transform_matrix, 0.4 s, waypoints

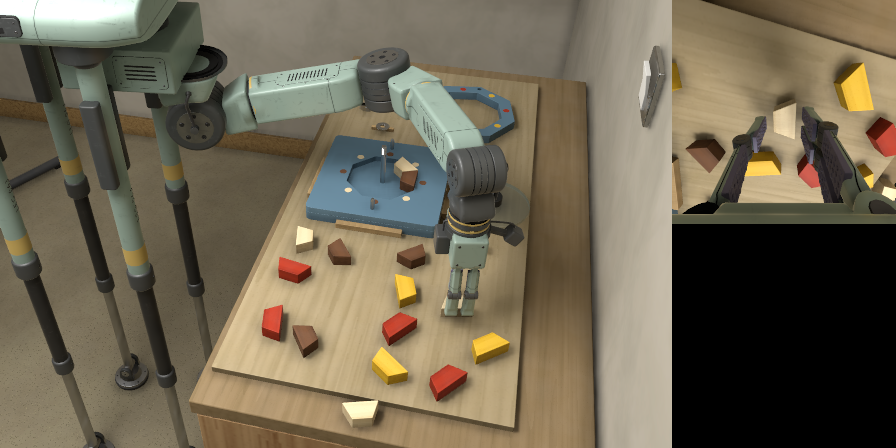R 721 -309 913, 0 0 -100, 11 -99 0, 45. Base. Camera 616 -1156 1771, -8 76 -65, 99 11 0
matrix: 0.994 0.107 -0.001 0.721 0.107 -0.994 -0.005 -0.309 -0.002 0.005 -1.000 0.913; gripper: 0.045
base: 0.000 0.000 0.000

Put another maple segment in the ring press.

matrix: 0.995 0.102 -0.002 0.721 0.102 -0.995 -0.004 -0.309 -0.002 0.004 -1.000 0.905; gripper: 0.021
